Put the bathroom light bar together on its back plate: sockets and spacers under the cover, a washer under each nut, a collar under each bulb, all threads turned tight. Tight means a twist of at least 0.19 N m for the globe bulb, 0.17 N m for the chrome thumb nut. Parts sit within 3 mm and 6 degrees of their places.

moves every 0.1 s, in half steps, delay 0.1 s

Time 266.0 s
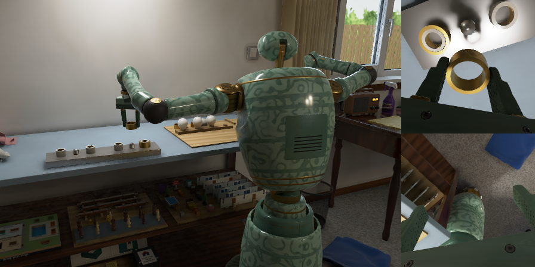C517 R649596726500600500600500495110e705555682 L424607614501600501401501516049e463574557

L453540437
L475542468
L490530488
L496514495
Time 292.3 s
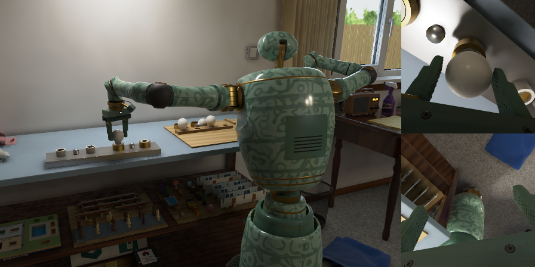C517 R649596726500600500600500495110e705555682 L414616602499600500438499422063e467559552

L500498500500388500500
L499498498502390499500e502474506
L499498498501390497500
L500500500501390497500e501470510
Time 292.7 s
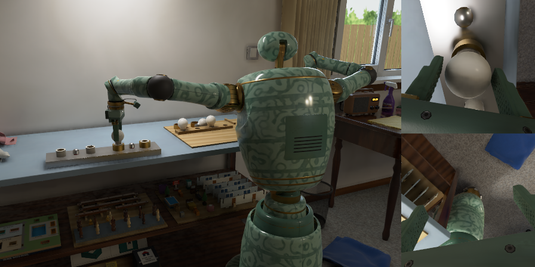C517 R649596726500600500600500495110e705556682 L414616602499600500515500401063e467553553

L500500500500396500460
L502498499500436500460
L502498499500486500460
L500500500500544500490e500520492
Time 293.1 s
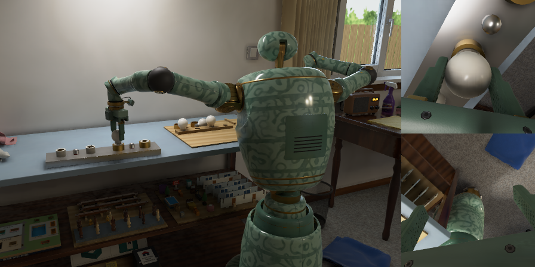C517 R649596726500600500600500495110e705555682 L414616602499600499568500427052e468547555

L500500500500588500490
L502500499500608500490
L502500499501612502500e498534488
L500498500501612502500
